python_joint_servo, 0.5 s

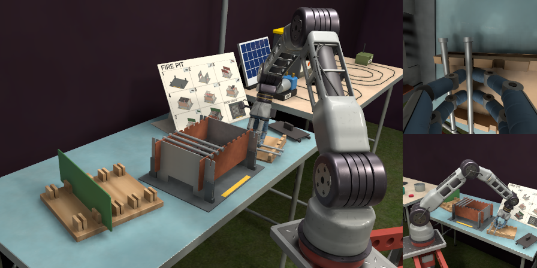R joints 105 44 88 12 65 27, 213 -549 34, 26 22 -94, -71 -61 -34, 4, tips 18 -11 146, 18 10 146, -18 10 147, -18 -11 147. Torso joints 293. Base. Camera 972 585 681, -39 -82 -42, -91 41 6
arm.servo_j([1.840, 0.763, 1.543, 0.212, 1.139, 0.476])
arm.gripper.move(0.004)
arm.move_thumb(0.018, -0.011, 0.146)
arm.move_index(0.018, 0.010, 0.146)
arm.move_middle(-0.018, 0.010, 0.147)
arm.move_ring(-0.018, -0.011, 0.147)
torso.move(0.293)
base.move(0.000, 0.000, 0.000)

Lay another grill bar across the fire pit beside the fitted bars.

arm.servo_j([1.839, 0.750, 1.540, 0.211, 1.155, 0.480])
arm.gripper.move(0.000)
arm.move_thumb(0.018, -0.001, 0.143)
arm.move_index(0.018, -0.003, 0.140)
arm.move_middle(-0.018, -0.005, 0.140)
arm.move_ring(-0.018, 0.004, 0.140)
